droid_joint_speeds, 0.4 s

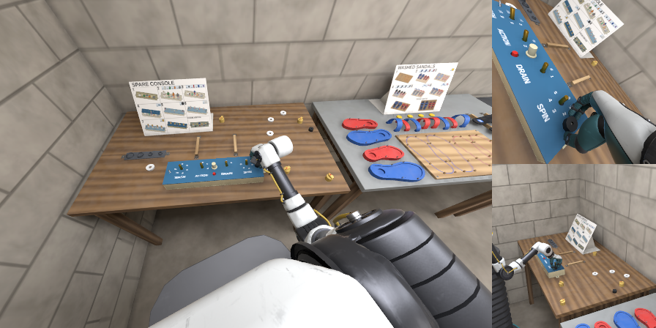R joints 8 16 104 19 -75 -4, 481 -295 74, -1 -1 -100, 99 14 -1, 31, tips 15 24 124, 24 69 125, 6 70 125, -10 40 64, -22 40 57. Torso joints 428. Base. Head -25 52. Camera 60 -36 704, 55 -26 -79, -42 -91 0

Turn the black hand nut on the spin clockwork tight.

[0.43, 0.33, -0.55, 1.37, -0.53, -1.91, 0.90, -0.001, 0.013, 0.000, -0.002, -0.012, 0.000, 0.000, -0.011, 0.000, 0.000, 0.000, 0.003, 0.001, -0.001, 0.003, 0.000, 0.000, 0.000, 0.000, 0.00, 0.00]
